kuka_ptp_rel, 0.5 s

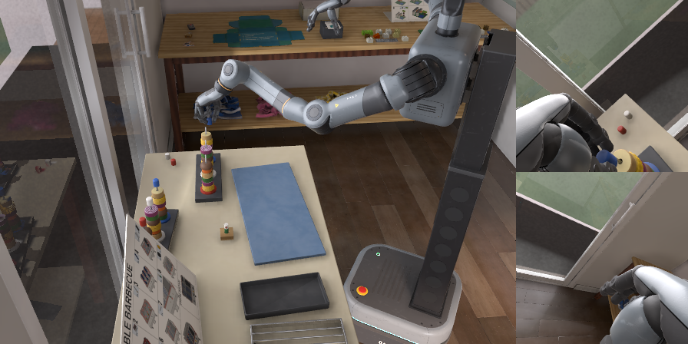R joints 50 92 -32 109 -98 71 -146, 542 -270 393, 0 0 -100, 100 0 0, 96, tips 17 -13 122, 29 106 123, 6 107 125, -18 107 121. L joints 52 24 -28 59 14 -75 52, 768 251 201, -1 0 -100, -90 -45 1, 11, tips 16 -31 124, 25 -59 125, 6 -59 124, -14 -43 56. Torso joints 735. Base. Camera -119 1554 1121, 38 -71 -60, -89 -46 -1

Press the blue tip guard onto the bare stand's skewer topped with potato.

R: PTP_REL {A1 0.02, A2 -0.05, A3 -0.02, A4 -0.04, A5 -0.03, A6 0.01, A7 -0.01}
L: PTP_REL {A1 2.02, A2 -0.24, A3 -0.25, A4 -4.65, A5 0.83, A6 2.71, A7 -1.10}
L: GRIP(0.0)
